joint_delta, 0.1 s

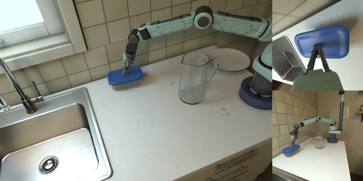R joints 34 71 1 43 1 47 61, 504 -337 80, 27 -17 -95, -96 8 -28, 0. Camera 688 436 699, -20 -70 -69, -93 36 -9

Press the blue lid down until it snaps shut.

R500515499480501517499500
